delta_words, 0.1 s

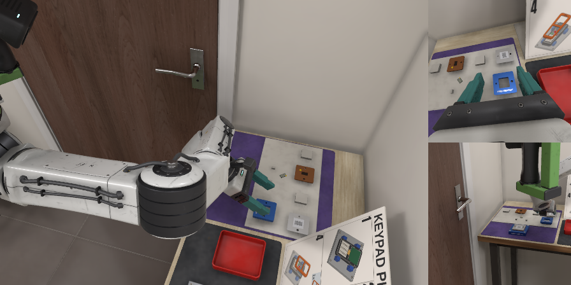R 141 758 477, 77 60 -21, -27 0 -96, 72. Base. Camera 829, 0 75 66, 100 0 0

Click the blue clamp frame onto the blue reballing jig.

R right 3 down 11 near 7 tipaway 0 B500500500
